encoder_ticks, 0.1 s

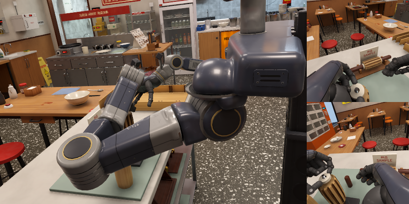R joints 66 72 -78 113 86 -50 52, 471 -94 216, -8 74 -67, 99 11 0, 76, tips 15 1 124, 21 92 126, 4 92 125, -13 93 122, -27 93 108. L joints 35 82 -74 114 55 -75 93, 479 2 221, 5 -53 -84, -100 -10 0, 16, tips 18 -25 107, 17 -67 108, 6 -44 68, -10 -41 60, -21 -40 55. Torso joints 523. Base. Camera -44 722 581, 45 -82 -36, -89 -44 -12
2795,2870,1165,3330,3031,1474,2635,76,15,1,124,21,92,126,4,92,125,-13,93,122,-27,93,108,2452,2980,1209,3349,2671,1198,3109,16,18,-25,107,17,-67,108,6,-44,68,-10,-41,60,-21,-40,55,523,0,0,2048

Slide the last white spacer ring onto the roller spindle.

2795,2870,1165,3330,3031,1474,2636,76,15,1,124,21,92,126,4,92,125,-13,93,122,-28,94,108,2455,2970,1198,3352,2657,1203,3110,12,17,-26,106,18,-63,106,6,-44,68,-10,-41,60,-21,-40,55,523,0,0,2048
